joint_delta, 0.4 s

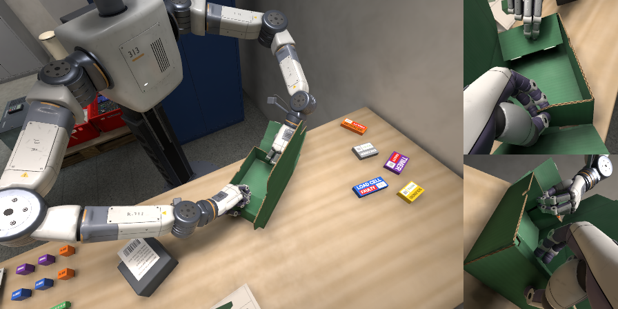R joints 75 57 -109 98 -24 20 62, 527 -160 65, 40 28 -87, -2 95 30, 41, tips 15 20 124, 23 76 126, 7 74 125, -10 41 63, -21 40 57. L joints 74 34 -101 77 -51 49 128, 521 65 59, -29 -13 -95, -22 97 -7, 0, tips 17 -46 121, 23 -57 122, 4 -59 122, -9 -31 79, -19 -32 73. Torso joints 751. Base. Camera 716 -387 726, -39 46 -79, 84 53 -11

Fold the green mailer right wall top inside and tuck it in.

R501504475535463408476490t501506500i500495500m500498500r500500499l500500500 L496495497489501506499500t503477487i498511495m501510495r500499502l501500500 B500500500
